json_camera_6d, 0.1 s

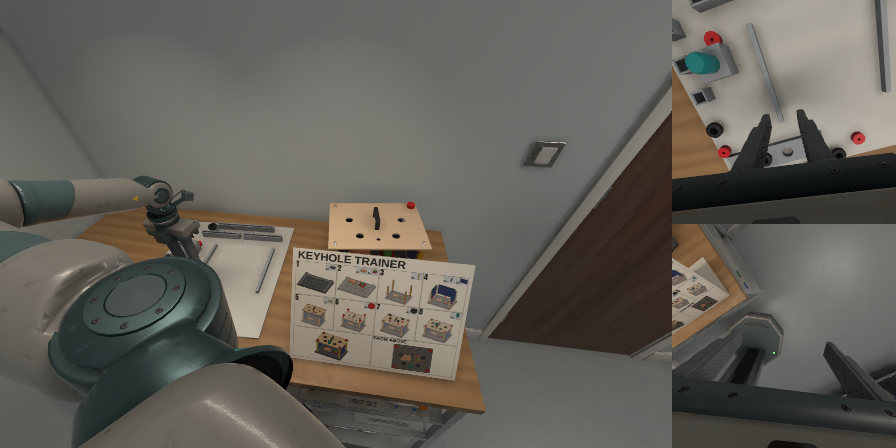R 464 151 162, 0 75 66, 68 49 -55, 128. L -452 117 811, 0 75 66, 97 16 -19, 40. Base. Head 47 41. Camera 723, 0 -75 -66
{"right": {"position": [0.464, 0.151, 0.162], "rotation": [0.737, -0.444, 0.510, 0.676, 0.486, -0.553], "gripper": 0.128}, "left": {"position": [-0.452, 0.117, 0.811], "rotation": [0.248, -0.637, 0.730, 0.969, 0.160, -0.190], "gripper": 0.040}, "base": [0.000, 0.000, 0.000], "head": [0.828, 0.715]}

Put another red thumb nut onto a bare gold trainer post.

{"right": {"position": [0.464, 0.151, 0.162], "rotation": [0.737, -0.444, 0.510, 0.676, 0.486, -0.553], "gripper": 0.128}, "left": {"position": [-0.521, 0.145, 0.812], "rotation": [-0.046, -0.663, 0.748, 0.999, -0.032, 0.033], "gripper": 0.040}, "base": [0.000, 0.000, 0.000], "head": [0.828, 0.715]}
